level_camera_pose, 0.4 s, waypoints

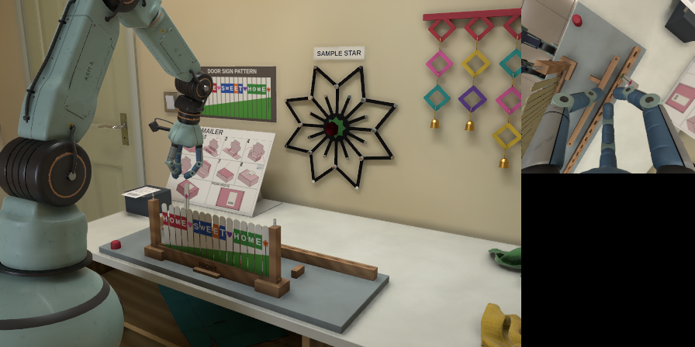R -225 306 1269, -21 97 15, 57 0 82, 18, tips 0 -17 146, 15 8 147, -15 9 146. Base. Camera 522, 0 24 97, 100 2 0
R444576567479597515557500582018t500500500i500500500m500500500 B500500500

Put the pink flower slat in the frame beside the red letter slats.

R446583584466591523557500582018t500499500i501500500
